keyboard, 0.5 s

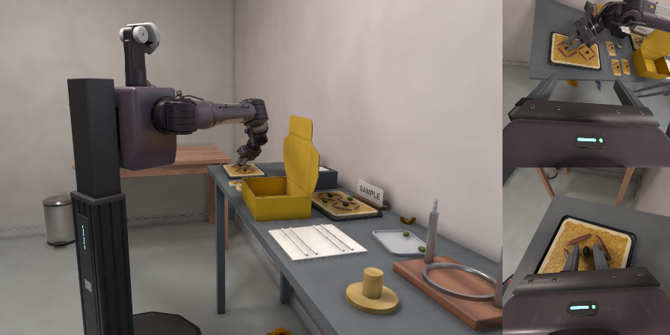R -48 354 1792, -43 70 58, 80 0 59, 26. L -291 162 1739, 77 62 -12, 9 -31 -95, 110. Base. Camera 394, 0 21 98, 100 -1 0

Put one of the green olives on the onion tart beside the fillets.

R> d47 r61 s37 k1 e9
